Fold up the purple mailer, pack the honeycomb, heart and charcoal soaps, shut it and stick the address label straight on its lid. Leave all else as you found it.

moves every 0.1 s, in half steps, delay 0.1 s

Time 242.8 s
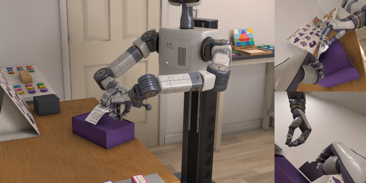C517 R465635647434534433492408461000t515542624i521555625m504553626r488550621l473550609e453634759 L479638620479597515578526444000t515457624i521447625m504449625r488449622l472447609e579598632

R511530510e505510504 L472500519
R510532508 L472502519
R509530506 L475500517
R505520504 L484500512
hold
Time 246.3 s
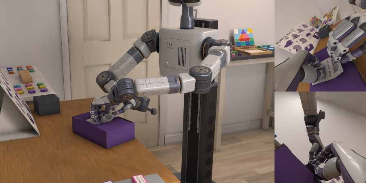C517 R472642654434534433492408461014t515533623i521562625m504563625r488563621l473565609e455638762 L458646640479597515578526444000t515453623i521445626m504448625r488453622l472451609e563603639

R507500507
R501502502t500497501
hold
Rt500499500
hold
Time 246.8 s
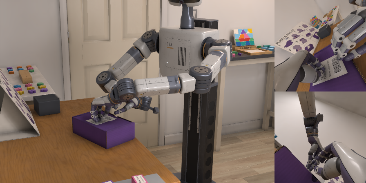C517 R474641655434534433492408461016t515531625i521562625m504563625r488563621l473565609e455638762 L458646640478597515578526444000t515453623i521444626m504448625r488453622l472451609e563603639

hold
Lt500499499
R496502498 Li500506498
hold
R496502498 Lt500499499
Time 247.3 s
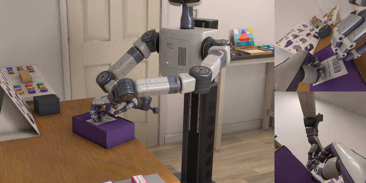C517 R474641655434534433492408461017t515531625i521562625m504563625r488563621l473565609e455638762 L458647640478597515578526444000t516453622i521445626m504448625r488453622l472451609e563603639

R496502498
hold
hold
R474486530t500488500i500512500m500512500r499512501l500511500 L501496497
R448468565i500513500e454472570 L498480497t500498500i499506498
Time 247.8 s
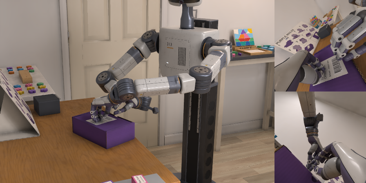C517 R473641655434534433492408461018t515530625i521563625m504563625r488564621l473566609e455638762 L458647640478597515578526444000t516454622i522445626m504449624r488453622l472451609e562603639

R432456589r500510500l500510500e441458595 L482480483
R433454590e447452598 L467492473r500497500l500496500
R435456589e457450602 L474516476
R433456586t500499500e462446606 L487528487
R435456585e470440608 L500524496
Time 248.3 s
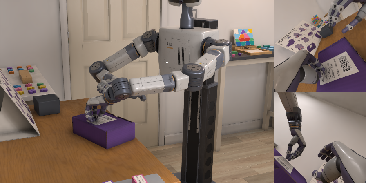C517 R457631676434535433491408461041t515519625i521575625m504575625r488576622l473578610e443629783 L453646636479597515578526443000t515455623i521446626m504449624r488450622l473448609e555601643

R440458582e480440601 L502512499r500503500l500503500
R458474554 L498496501
L501480502l500503500
L517480516t500501500i500504498m500500501
R501500497 L538490531i500503499m500500501r500497500l500497500e562498464
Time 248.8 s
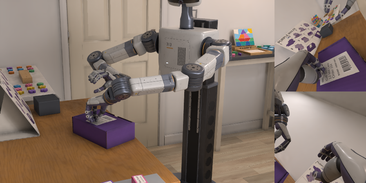C517 R447624689435535433491408461041t515519625i521575625m504575625r488576622l473578610e439618803 L453644636479597515578526443000t515455623i521446626m504449625r488453622l472451609e555601643

L553504547m501500500e576502460
L550506547m500500499
L532518532
L512528512
L501524502
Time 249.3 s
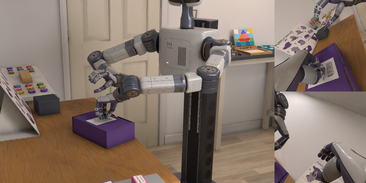C517 R448624689434534433492408461041t515519625i521575625m504575625r488576622l473578610e439618803 L463646645479597514578526443000t515456623i521446626m504449624r488450622l473447609e570602636

L499510498
L500494500t500497499i499505498m500501500
L502480503
L521480520t501500500i500503499m501500500
L539494537t501500500m501500500
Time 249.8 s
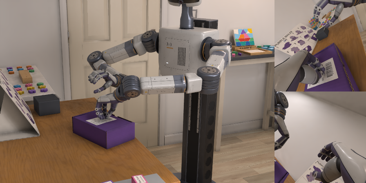C517 R447624689434535433491408461041t515519625i521575625m504575625r488576622l473578610e439618802 L463645645479597515578526443000t515455623i521446626m504449625r488450622l473447609e570602635

L536516532t500499500e539502488
L517528516t500499500m499500500
L501524502
hold
Lt500497499i499504499m500501500
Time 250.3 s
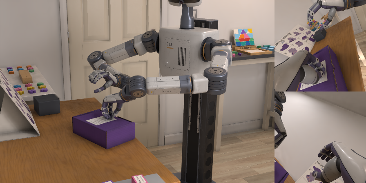C517 R448624689434534433492408461041t515519625i521575625m504575625r488576622l473578610e439618802 L469647650478597515578526444000t515455623i522446626m504448625r488450622l473447609e577602633

hold
hold
L501472494t500501500i500502499m500499500r499497500l499498500
L509436485t500512501i500492500m500490500r499488501l499492501
L524418462t500523501i501486500m500482500r499477501l499481501
L543434441t500524501i500479500m500480500r501483500l500482500e537466487
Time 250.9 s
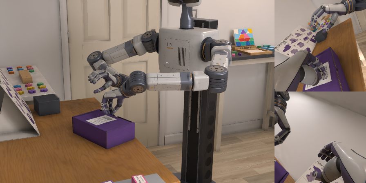C517 R447624689434535433491408461041t515519625i521575625m504575625r488576622l473578610e439618802 L470639648479597515578526443004t515462623i521442626m504443625r487442623l472442610e578600633

L554454424m500486500r501491498e539476488
L558466415r500494499l501492499e540480489
L558474415
L558474415i500501499r500497500
L559476417
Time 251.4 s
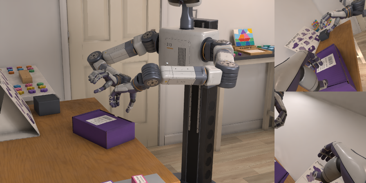C517 R447624689434534433492408461041t515519625i521575625m504575625r488576622l473578610e439618802 L483629630479597515578526444043t515482624i521424626m504425625r487425622l472423609e587594630

L555480422t500499500
L538488446
hold
hold
hold
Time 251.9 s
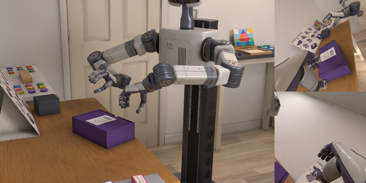C517 R448624689434534433492408461041t515519625i521575625m504575625r488576622l473578610e439618802 L493626617479597515578526444041t515481624i521425625m504425625r488424622l472423609e592594629

hold
L500500500
hold
hold
hold
